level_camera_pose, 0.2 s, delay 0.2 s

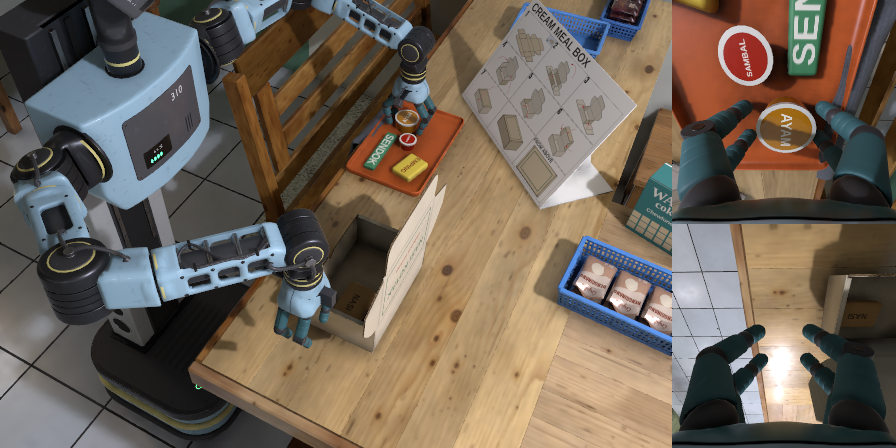R -43 966 607, 0 100 0, 48 0 88, 38, tips 19 -27 131, 19 27 131, -19 27 131, -19 -27 131. L 187 1115 1295, 0 100 0, -88 0 47, 65, tips 19 40 131, 19 -41 131, -19 -40 131, -19 40 131. Base. Camera 1139, 1 76 65, 100 -1 0
R489741402500600500548500588038t500500500i500500500m500500500r500500500 L547779574500600500412500547065t500500500i500500500m500500500r500500500 B500500500

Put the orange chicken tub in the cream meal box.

Rm500500501 L547779574500600500412500547048t500491500i500509500m500508500r500491500
